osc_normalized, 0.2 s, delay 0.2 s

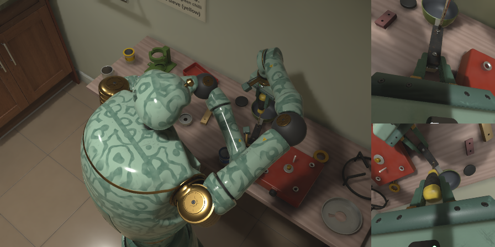R 517 3 221, 1 0 -100, -15 99 0, 28. L 458 -35 53, 67 44 -61, 54 -84 0, 25. Base. Camera -176 -598 1308, 31 51 -81, 83 -56 -4

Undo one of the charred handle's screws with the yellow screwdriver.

[-0.004, -0.003, 0.003, 0.012, -0.002, -0.665, 0.99, 0.000, 0.000, 0.000, 0.000, 0.000, 0.000, 1.00, 0.000, 0.000, 0.000]
